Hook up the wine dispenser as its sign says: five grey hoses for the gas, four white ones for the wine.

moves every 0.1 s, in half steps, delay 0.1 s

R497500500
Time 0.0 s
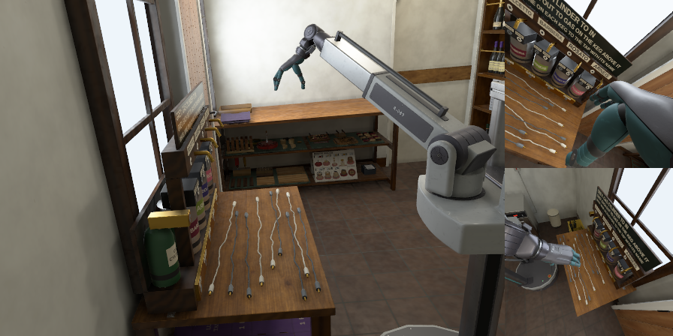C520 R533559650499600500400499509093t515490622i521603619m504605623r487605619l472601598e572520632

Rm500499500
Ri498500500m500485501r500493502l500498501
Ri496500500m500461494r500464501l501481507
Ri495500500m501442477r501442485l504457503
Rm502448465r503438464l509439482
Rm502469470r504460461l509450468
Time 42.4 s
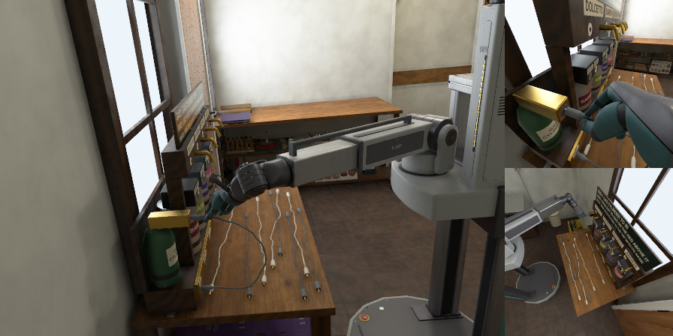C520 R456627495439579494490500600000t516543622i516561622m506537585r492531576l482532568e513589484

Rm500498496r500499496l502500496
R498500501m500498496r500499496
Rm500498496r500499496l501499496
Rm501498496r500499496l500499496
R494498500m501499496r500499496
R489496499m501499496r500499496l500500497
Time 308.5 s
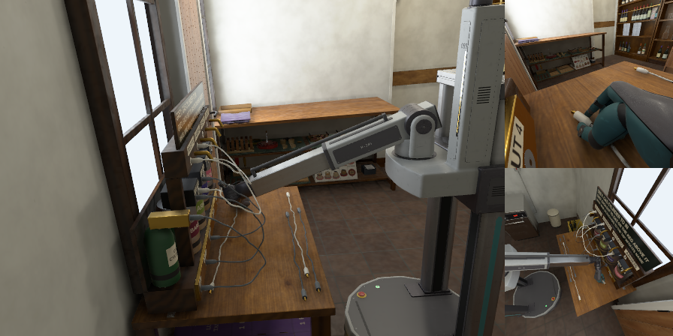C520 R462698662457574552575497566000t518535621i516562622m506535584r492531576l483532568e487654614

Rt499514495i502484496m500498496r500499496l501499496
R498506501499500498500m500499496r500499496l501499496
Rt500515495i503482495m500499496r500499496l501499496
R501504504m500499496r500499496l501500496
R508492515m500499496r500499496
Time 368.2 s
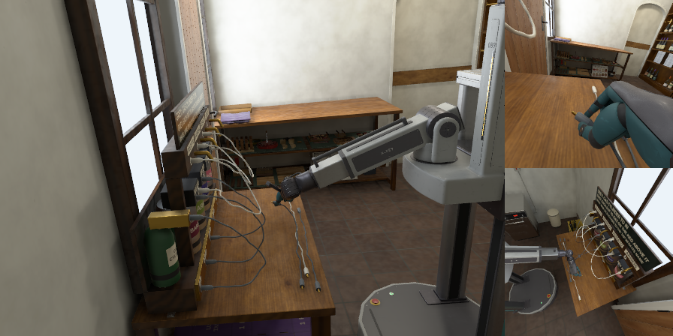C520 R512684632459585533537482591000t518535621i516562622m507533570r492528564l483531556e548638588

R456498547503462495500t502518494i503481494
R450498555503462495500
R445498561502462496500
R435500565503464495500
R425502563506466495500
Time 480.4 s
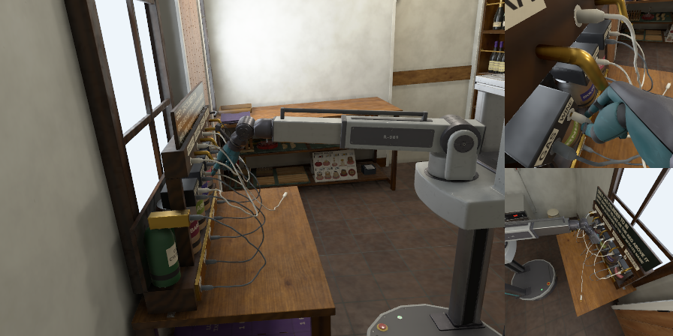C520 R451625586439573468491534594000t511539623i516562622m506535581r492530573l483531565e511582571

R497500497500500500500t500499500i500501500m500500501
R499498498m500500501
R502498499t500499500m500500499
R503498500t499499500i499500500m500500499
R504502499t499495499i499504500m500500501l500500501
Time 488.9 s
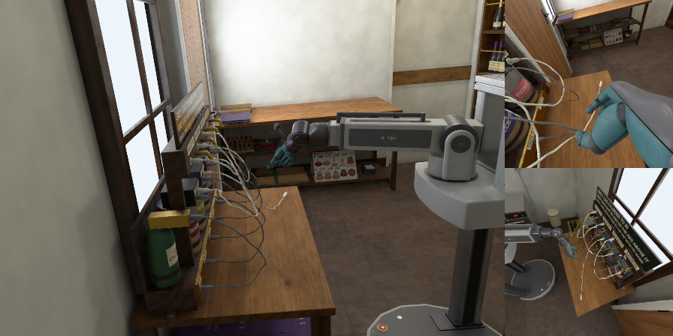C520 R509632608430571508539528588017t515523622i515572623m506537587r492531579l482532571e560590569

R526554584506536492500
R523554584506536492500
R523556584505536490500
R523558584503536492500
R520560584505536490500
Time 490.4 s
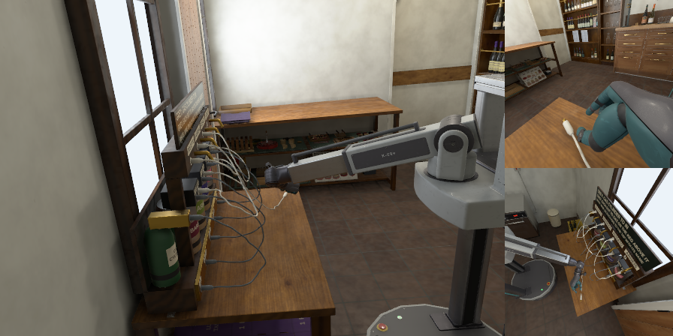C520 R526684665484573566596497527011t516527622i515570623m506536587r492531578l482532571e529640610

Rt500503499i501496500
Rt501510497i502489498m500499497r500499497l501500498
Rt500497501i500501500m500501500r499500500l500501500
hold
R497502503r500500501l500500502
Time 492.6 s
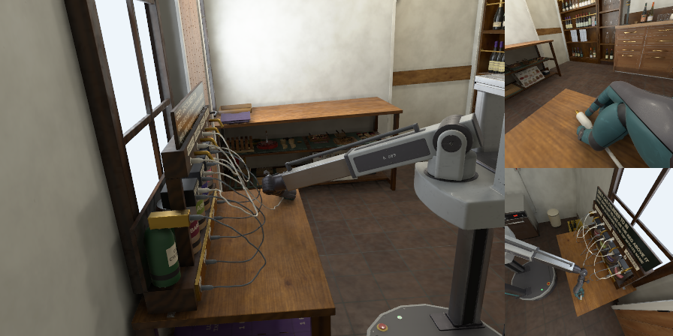C520 R524697677486573567597497524007t517530622i515567623m506537586r492531578l482532571e525654622

R500506500t498504500i500497500
Rt498502500i501496500
Rt498504499
R498506501t498511496i502490498m500498497r500499497l501500497
Rt499518493i502483496m500498496r500499496l502499496
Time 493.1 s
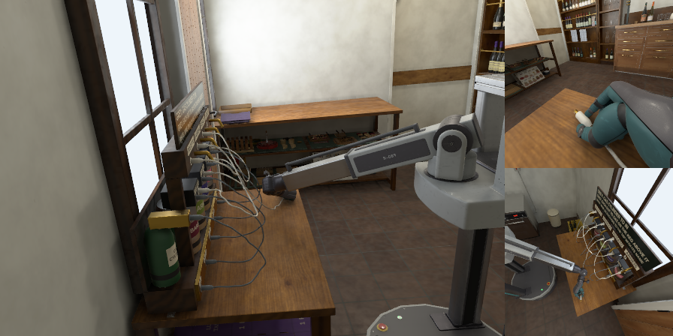C520 R524697677486573567597497524003t518532622i516564623m506537587r492531578l482532571e525654622

Rt498519492i502482495m500498496r500499496
Rt498519493i502481495m500498496r500499496l502500496
Rm500498496r500499496l502500496
R500500500i503482494m500499496r500499496
R500482500m500499496r500499496l501499496
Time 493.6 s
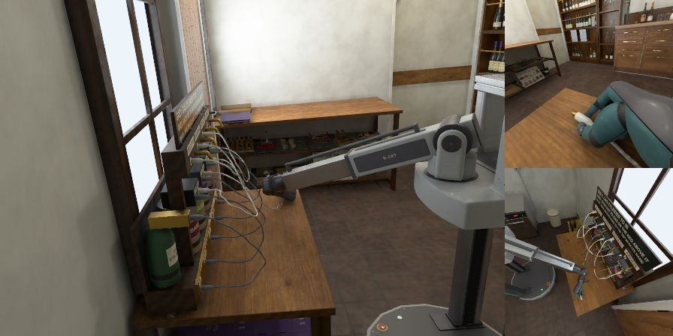C520 R524697677486573567597496524000t519535621i516561622m506534581r492530573l483531565e524654622

R502458499m501499496r500499496l500499496
R505432493500494500500t501513496i502487497m501499496r500499496
R508416485500486500500t503507498i501492498m500499496r500499496l500500497
R516414476502476499500m500499496r500499496
R521418469502468499500t503508497m500500496
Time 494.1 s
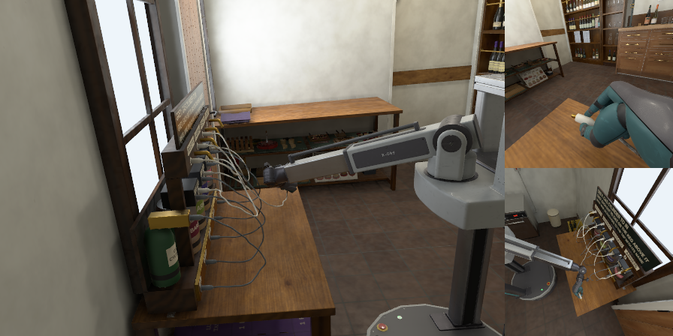C520 R525684676482573566596497529000t514536622i516562622m507532575r492528568l483530559e528642620

R522420465502464499500t502511496i501491498r500500497l500501499
R522420465502462499500t503513495i502489497m500501498
R516418467502462499500t503515494i502487496m500500498
R511418470500462497500t503517494i502485496m500500499r500501498
R503418473500462497500t503518493i503482495
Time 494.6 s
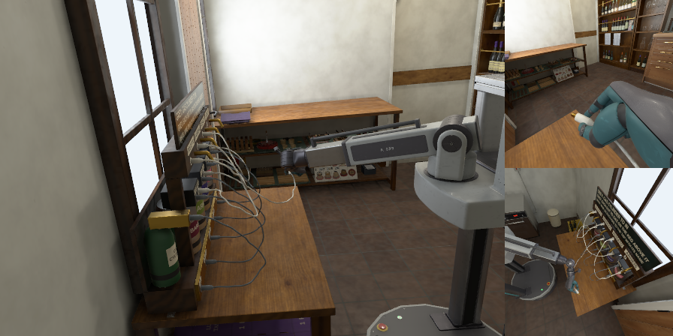C520 R530661666462573557580495560000t516535621i516562622m507532571r492528565l483531557e549621606

R497416476503462497500i503481494l501500500
R490416477503464497500r499501498
R483414480503464497500t503518492
R477412483503462497500
R473412484503462497500
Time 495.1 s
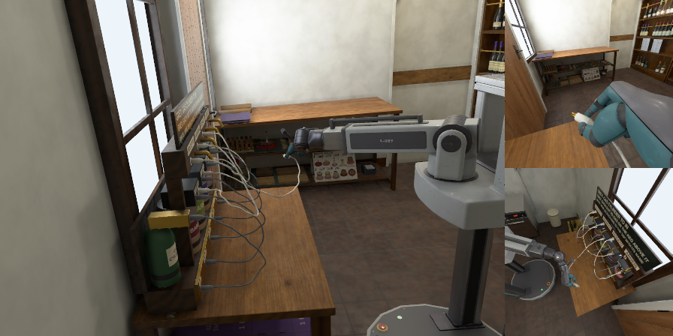C520 R528637659446574541554492584000t517536622i516562622m507532570r492529564l483531556e564602600

R464414486503462497500
R454416490503462497500
R440420492505464496500
R427426492505464496500
R414436496503466497500
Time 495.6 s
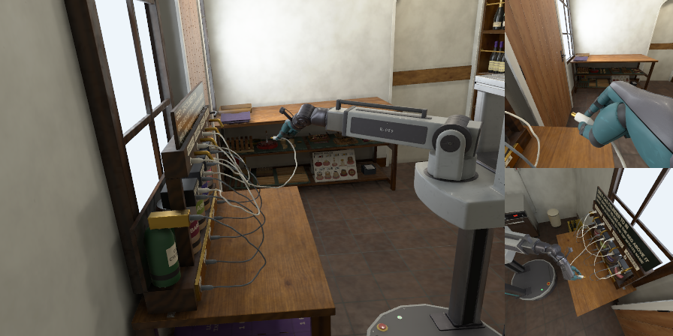C520 R517613655438575522520488597000t517536621i516562622m507532570r492529564l483531556e566582602

R405448501503470497500
R398460504503474497500
R393468506503478497500
R393472506503478497500
R393474506503478497500
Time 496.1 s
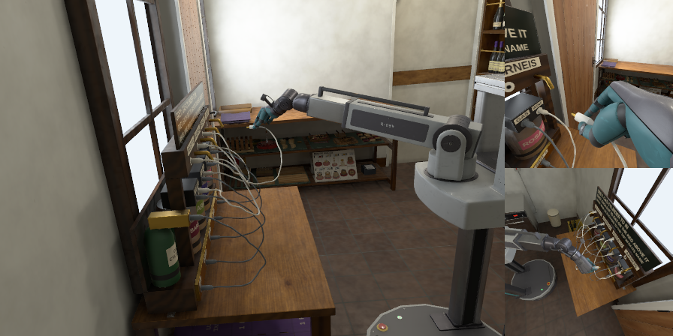C520 R491599654436577507493485599000t517536621i516562622m507532570r492529564l483531556e548570610

R399478506503482497500
R408484504502486499500
R422492502500492500500
R435498501500496500500
R445500501t503514494i503484495r500500499
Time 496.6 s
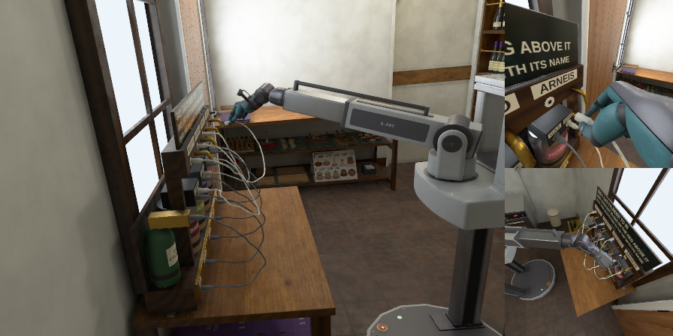C520 R465593655438578499478483596000t517536621i516562622m507532570r492529564l483531556e526564617

R455502500t502508497i501490498m500500499
R475502498t502507498i501492498
hold
Rt501507498
Rm500500501
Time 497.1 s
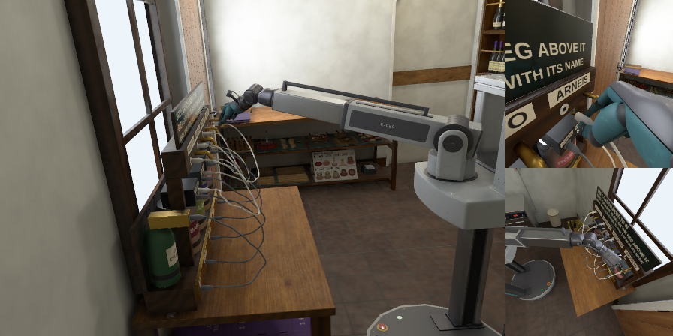C520 R455593655438578499477483596000t518535622i516562622m507532569r492529564l483531556e518564618

hold
R496500501500500497500
R486498502500496494500
R480498501501492492500
R480498501499494490500
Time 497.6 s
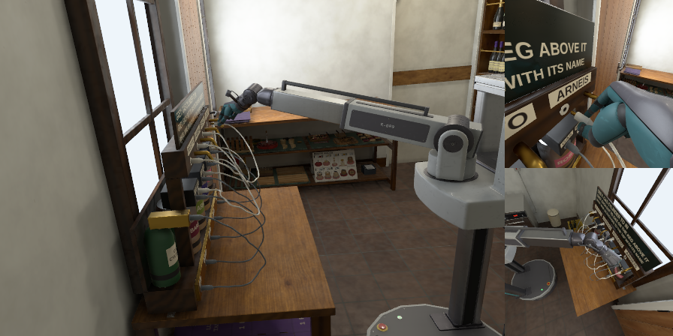C520 R454593655439579498476483596000t518535622i516562622m507532570r492529564l483531556e516563618

R484498503501496492500
R493500501500496494500
hold
R499500498
hold
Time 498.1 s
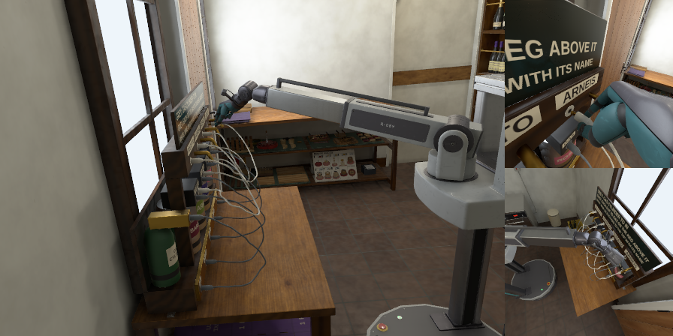C520 R451593655444583496471485594000t518535622i516562622m507532570r492529564l483531556e512561620

hold
R496500501
R490500501
R487502501
R490500501
R494500500
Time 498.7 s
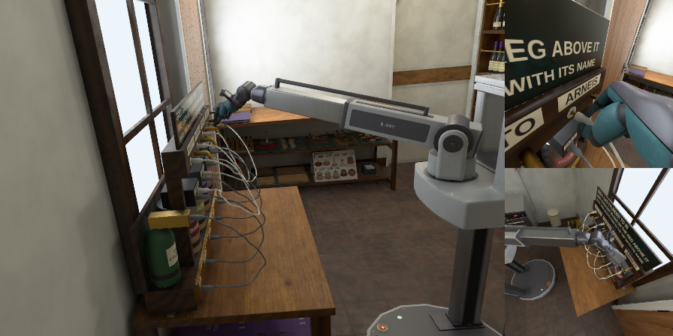C520 R450593656444583496471485594000t518535622i516562622m507532570r492529564l483531556e510561621

Rt501510496
Rt501512496i501490498
Rt502514495i502488497
Rt502515494i502485496
hold
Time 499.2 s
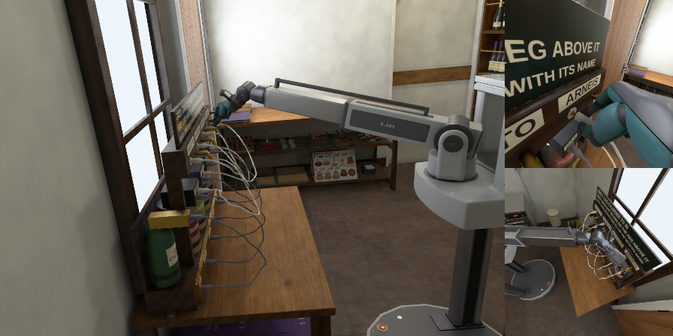C520 R449593656444583496471485594000t518536622i516562622m507532570r492529564l483531556e510561621

Rt502518493i503481494
R497498497t503527487i505472489l500500501
R496498495t504529485i506470487
Ri506470488
R497500497
hold
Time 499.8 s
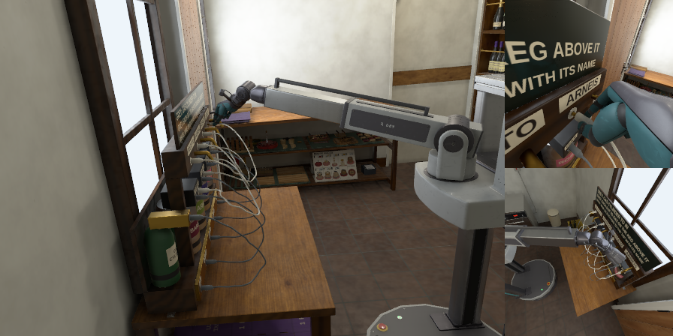C520 R449593655444583496471485594000t518537622i516561622m507532570r492529564l483531556e510561620

hold
R492500497
R488502495
R483502493
R481502493
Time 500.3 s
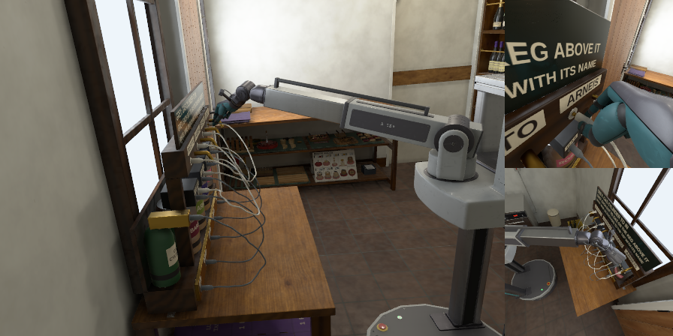C520 R449592655444583496471485594000t518537621i516561622m507532570r492529564l483531557e509561620

hold
hold
R489504494
R490504495t502519491i504480493
R493502495t501505498i501495499r500500499
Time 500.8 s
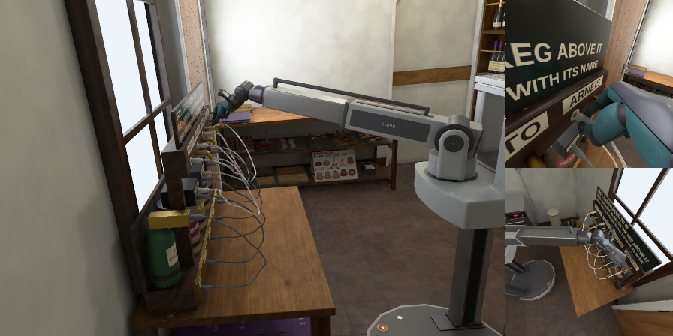C520 R448592655444583496471485595000t518537621i516561622m507532570r492529564l483531557e508561620

R497500497500500500500t500499500i500501500r500500501
R499498498r499500500
R502496499t500499500r500500499
R503498500t500499500i500499500r500500499
R507500499500504500500t500496500i499503501
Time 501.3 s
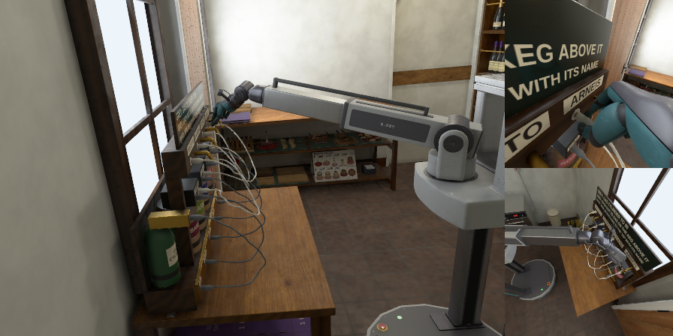C520 R448592655444583496471485595000t518535622i516564622m507532570r492529565l483531557e509560620

R514504498501512504500t499492500i499507501m500500505r500500503l500499504
R520508496501520510500t498492500m500500507r500499506l500500504
R523512496501522510500i500503500m499502511r499501509l500501507
R519510497502520509500t498497500m499502506r499501506l500501505
R510504499501512504500m500501504r499503507l500501509
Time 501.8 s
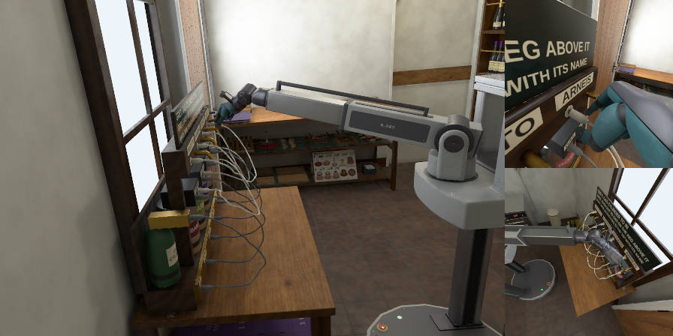C520 R452594654440580504484483597009t516527622i515569623m507533577r492528570l482531561e512564615

Rm500501503r500501503l500500506
Rm500501503r500501503
Rm500501503r500501502l500501502
R499500498m500501503l500501502
Rm500501503l500501502
R497500497t500502500
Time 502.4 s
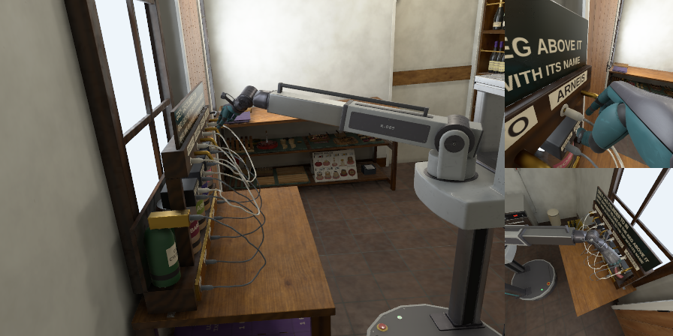C520 R454594654439579507490483598011t515526622i515569623m507535585r491531578l482532569e512565613

Rt500504500i500498500
Rt500504500
R500500500t500504500i500497500
Rt499504500i500497500
Ri500497499
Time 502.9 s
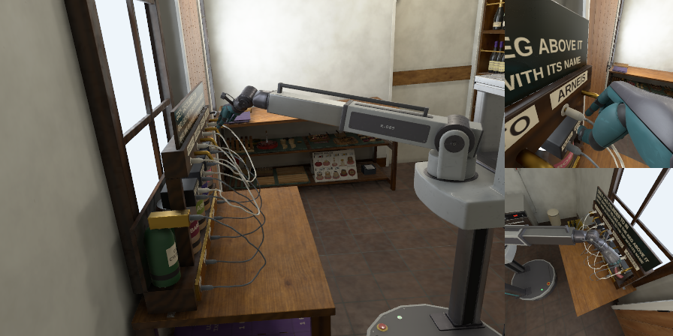C520 R454594654439579507490483598006t515530622i515567623m507536586r491532579l482532570e512565613

Rt500503500i501496499
Rt500504500i500498500
Ri499502500
Rt500503500i499503500
Rt500503500i500499500
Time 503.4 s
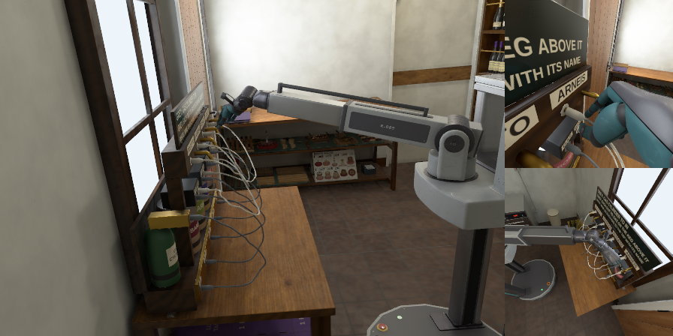C520 R454594654439579507490483598000t515536622i515564623m507536586r491532579l482532570e512565613

Rt500503500i501496499
Rt500504500i501495499
Ri500498499
Rt500504500i500503501
Rt500504500i499504501
Rt500504500
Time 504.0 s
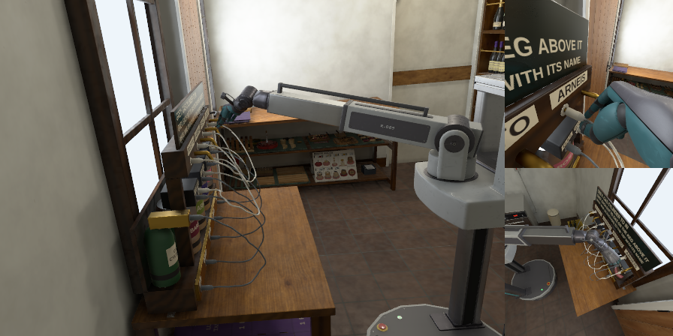C520 R454594654439579507490483598000t515539622i516562622m507536587r491532579l482532570e512565613

Rt500505500i500499500
Ri501496499
Ri501495499
Ri500498500
Ri499503500
Rt499504498m500499500
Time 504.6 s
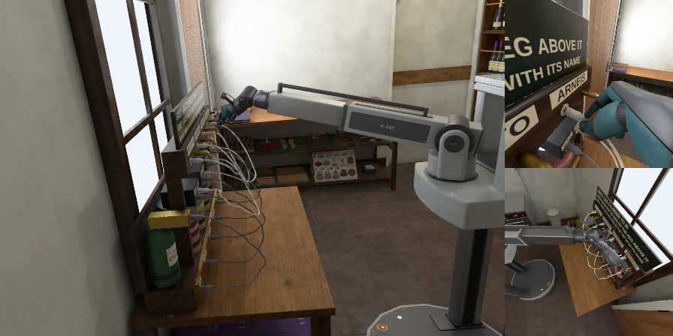C520 R454594654439579507490483598000t516540624i516561622m506537587r491532579l482532570e512565613

Ri500499500
Ri500496499
Ri501495499
Rt499505499
Rt499506499i499507501
hold
Rt500507499
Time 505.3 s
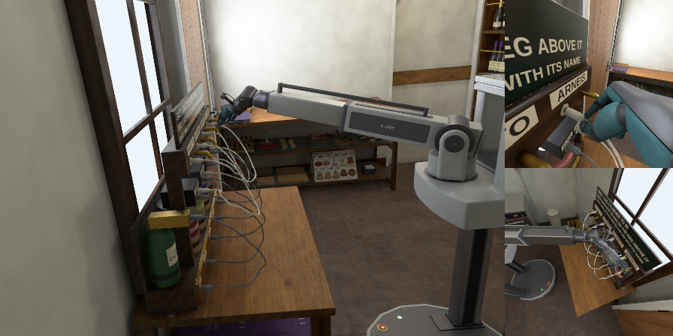C520 R454594654439579507490483598000t515540623i516561622m506537587r491532579l482532570e512565613

Rt500505498i500501500
Rt501518492i502486497m500498497r500499497l501500499
Rt503529484i504473492m500498496r500499496l501499496
Rt504533480i505469489m500498496l502499496
Rt503527485i504477492m500498496r500499496l502499496
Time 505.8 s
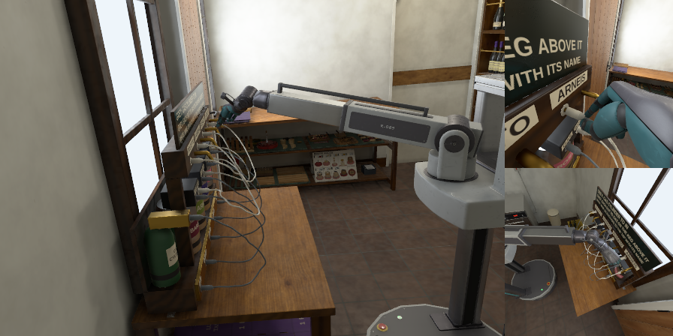C520 R454594654439579507490483598000t516544622i516561622m506538586r491531577l482532568e512565613

Rt503528485m500498496r500499496l501500496
Rt501523489i502483494m500498496r500499496l501499496
Rt499518493i500489497m500498496r500499496l501499497
Rt499511496i500495499m501498496r500499496l500500498
Ri501495499r500500497l500501501
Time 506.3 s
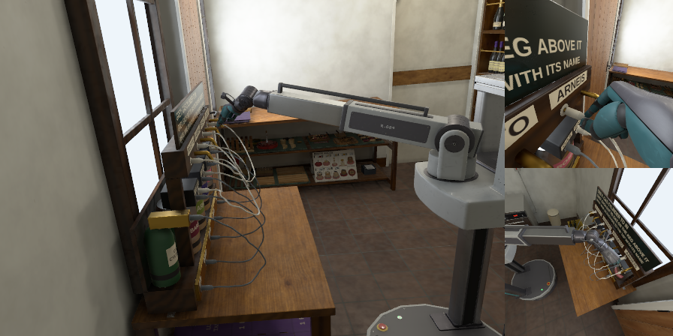C520 R454594654439579507490483598000t516544622i516561622m506537583r492530572l484530562e512565613

Rr500500499l499501503
Rm500498498r500501501l500501504
Rm500498499l500500504
Rr500500501
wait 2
R493498498
R489496496
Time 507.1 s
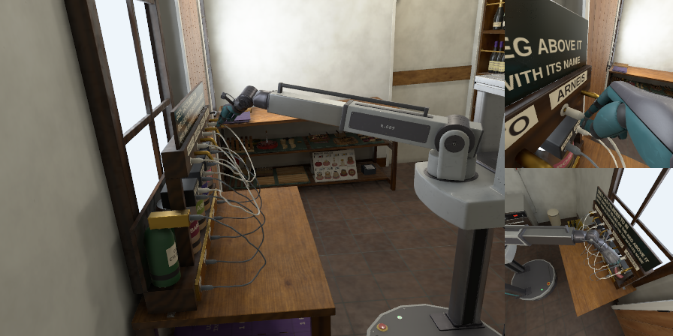C520 R454594654439579507490483598000t516544623i516562622m506536582r492530573l483531565e512565613

R482496495t500512496i501493499
R476500494t500513495i501492498
R472502492t502515494i502490498m501498498r500500498
R472504495t502517493i502488497l500501500
R479504497t502513495i501492498
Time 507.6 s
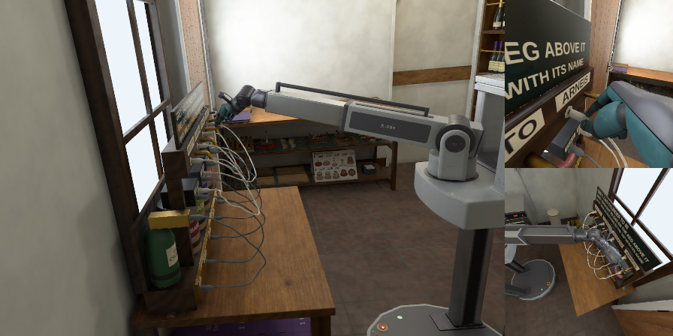C520 R451593654439579508490483598000t514542623i515564622m506536582r492530573l483531565e509564612

hold
hold
hold
R494504500t500510497i501491499m500499500r499500500l501500501
R500500500500500500500t499503499i500497500r499500500l500500501
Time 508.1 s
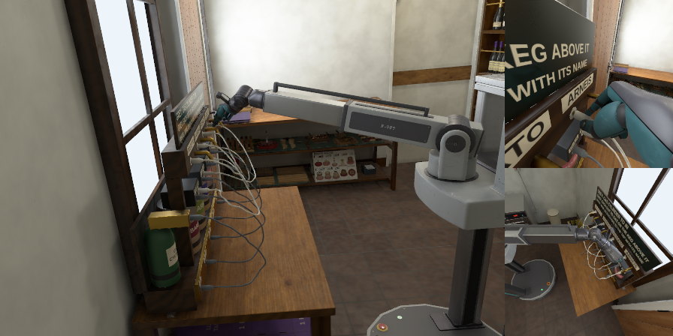C520 R449593653439579508490482598000t515542623i515566623m506536581r492530572l482532564e508564612

R500498500t499499500i500501500m500501500r501500500l500500499
R501498502m500501500r501500500l500500499
R503498500t499499500i500501500m501500500
R504500502i500501500m500499500
R507504502t499497500i500503500l500500501
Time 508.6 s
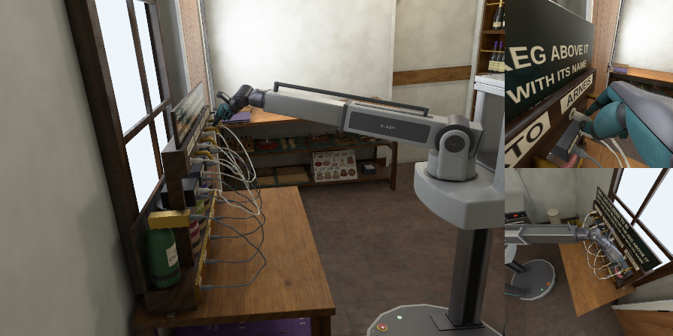C520 R450592653439578508490482598000t516541624i515567623m506536581r492530573l482531564e509563612

R511508504t499493499i500508500m500500502r499500501l500500503
R514510504t499488498i500510500m500500504r499501503l500501505
R511510504t500486499i500508500m500500504l500500504
R506506500t500490499i500504500m500500503r500501503l500501504
Ri500500499m500500502r500500502
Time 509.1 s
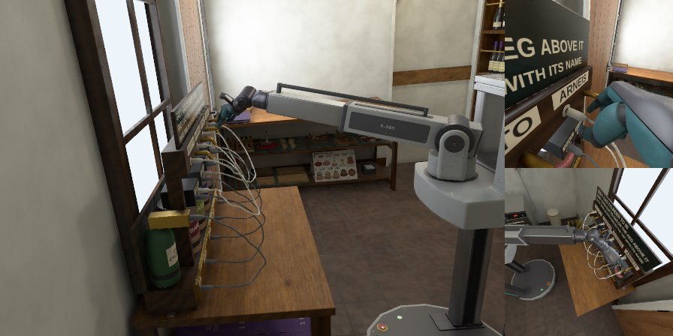C520 R453594654439578508490482598012t515530623i515577623m506536584r491531576l482532567e512565613

Ri500499500l500501502
Ri500498500
Ri500498500l500500501
R501498502i500497500
Rt500501500i499493500
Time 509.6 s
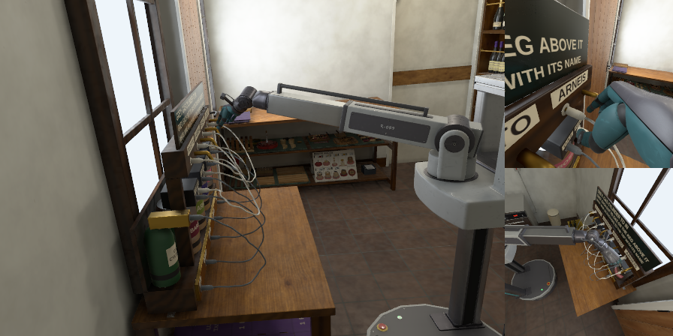C520 R453595654439579508490482598016t515525622i515576623m506536586r491531578l482532570e512565613

Rt500505500i499493500
Ri500492499
Rt500504500i501493499
Rt500504500
Rt500504500i500499500
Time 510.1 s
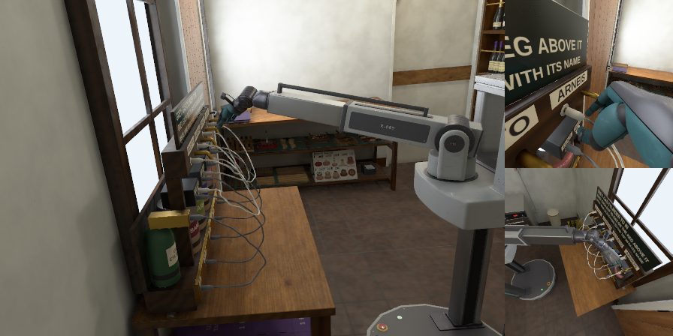C520 R453594654439579508490482598007t515529622i515566622m506536586r491531578l482532570e512565613

Rt500504500i500501501
Rt500505500
Rt500505500i500499500
Rt500504500i500497500
Rt500505500i500496499
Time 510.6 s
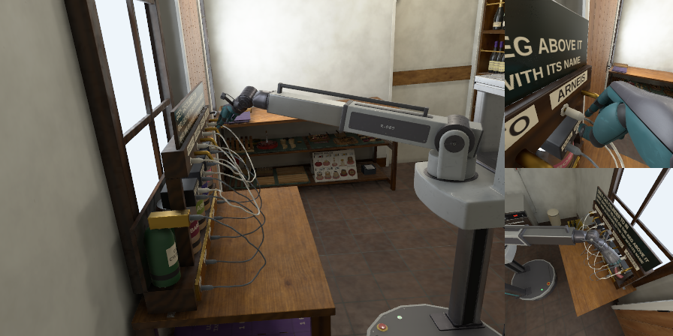C520 R453594654439579508490482598000t515535622i516565623m506536586r491531578l482532570e512565613

Rt500504500i501495499
Rt500504500
Rt500505500i500502501
Rt500502499i499507501
Rt500505497i499502500m500499498r500500498l501500499
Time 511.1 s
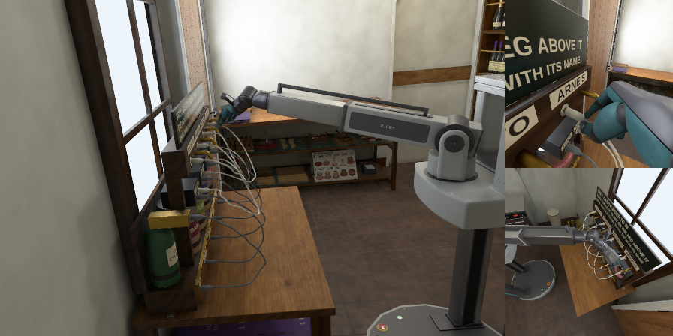C520 R453594654439579508490482598000t515539623i516561622m506536587r491531578l482532570e512565613

Rt500507497i500497499m500498496r500499496l501500497
Rt500507498m500498496l501499496
Rt499501501i500502501m500500501r500500501l500500502
Rt499502500i499508501
Rt500506497i500499500m500500501r500501502l500501503
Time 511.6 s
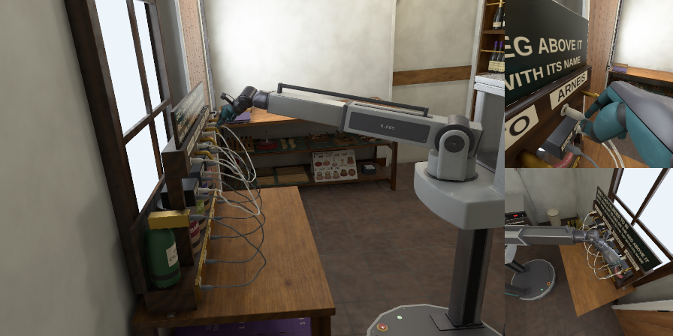C520 R453594654439579508490482598000t516542622i516562622m506536585r492530575l482531567e512565613

Rt501510496i501494499m500499498r500500497l501500499
Rt499501500i500499500m500500501r499500500l500501501
Rt499498500i499503500r500500501
Rt500508497i501493499m500499500r500500499l501500500
Rt502517492i503483496m500498496r500499496l502499496
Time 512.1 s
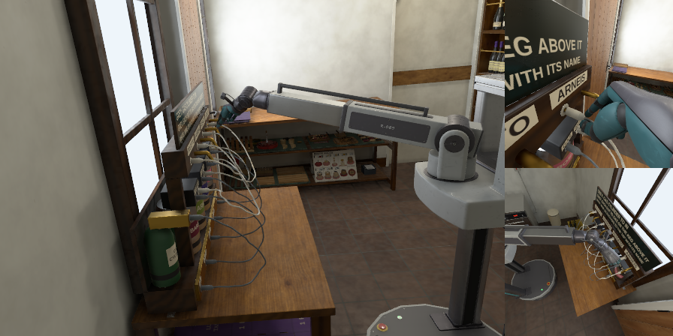C520 R453594654439579508490482598000t516541622i515565623m506537586r491531578l481532570e512565613

Rt503523489i504478493
Rt501517493i502486496m501498496r500499496l502499496
Rt500511497i501492498m501498496r500499496l501499496
Rt499507498i500495499m501498496r500499496l501500497
Rr500499496
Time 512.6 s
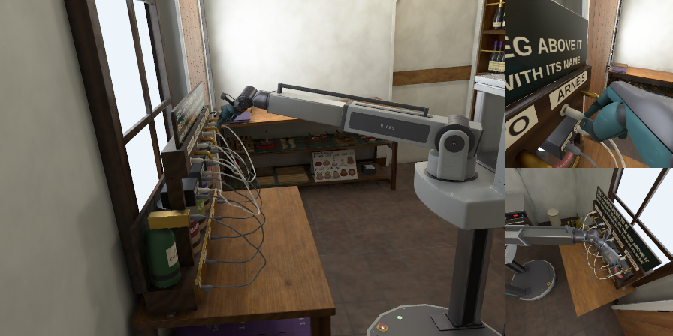C520 R454594654439579508490482598000t516544621i516561622m506536583r492530573l483531564e512565613

Rm500498497l500501501
Rt500508497r500500499
Rm500498498l500500503
R494498500r500501500
R490494498
R483496496
R479500494r499500500l500501502
R473502494
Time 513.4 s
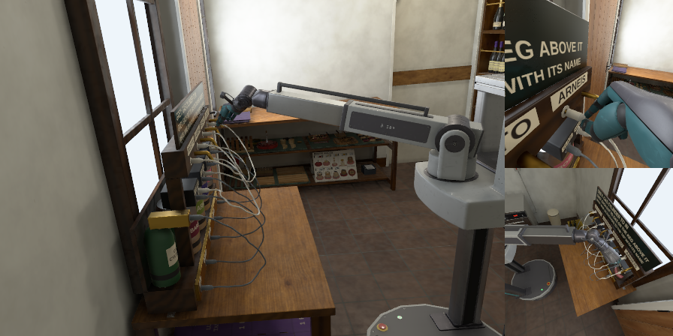C520 R453593654439579508490482598000t514543622i516561622m506536583r492530572l483531564e511564613

R472502495m501498499
R480504496r500500499
hold
hold
hold
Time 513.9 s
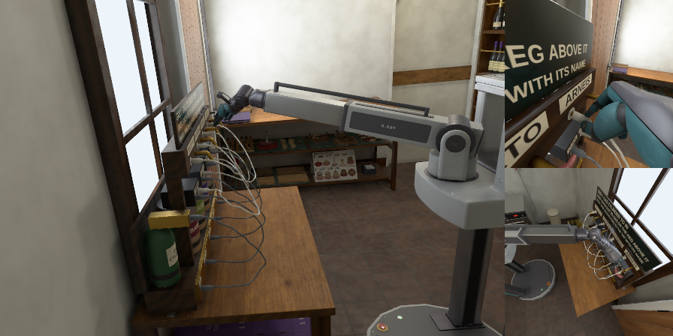C520 R450593654439579508490482598000t514541622i516563622m506536582r491530573l482531565e508564612

R493504498t501506498i501496499m500499500r500500499
R496502498t500501500i500499500m500500501r499500500l500500501
R499500498500500500500t499499500i500499500m500501500r499500500l500500499
R503496500i500499500m501500500r500500499l501500500
Rt499499500i500501500m500500499r501500500l501500500
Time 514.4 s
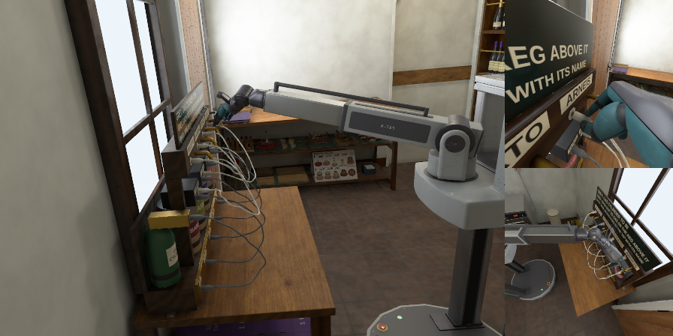C520 R450592653438578508490482598000t515541623i515565623m506536582r491530574l482531565e509564612

R504500502t499498500m500499500
R508504501t499495500i499505501
R511508504t500489499i500507500m500500502r500500502l500501502
R511512504t500486499i500509500r500501503l500500504
R511510504t501487500i500507500m500501503
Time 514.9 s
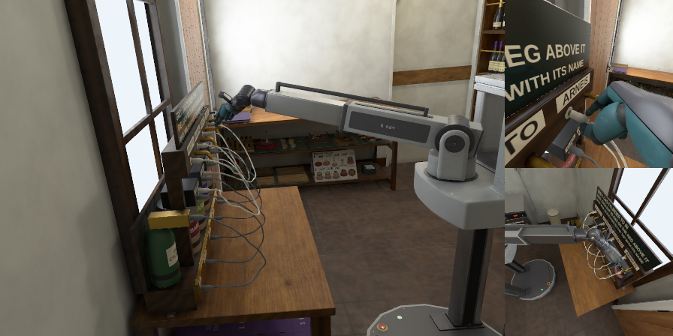C520 R452593654439578508490482598001t514536622i515569623m506535582r492530574l482531565e511564612

Ri500504500r500501502l500501504
R500502500i500501500m500500502l500501502
Rt500499500i500499500m500500502l500501502
Ri500497500
hold
